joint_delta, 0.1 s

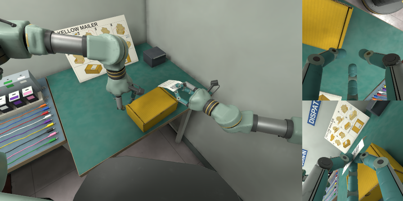R joints 66 46 -98 114 -30 -31 -64, 563 -53 974, 70 70 -15, -11 -11 -99, 0, tips 0 -7 147, 6 4 144, -5 4 145. L joints 102 37 -108 112 121 -90 105, 455 164 966, 0 0 -100, -100 -10 0, 28, tips 0 22 146, 19 -11 147, -19 -11 147. Torso joints 392. Base. Head 7 50. Camera 102 8 1423, 64 8 -77, 13 -99 0

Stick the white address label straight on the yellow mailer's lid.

R488461505463490505502500t500511494i489492494m512491492 L482526498486483503470501t500500500i500500500m500500499 B500500500
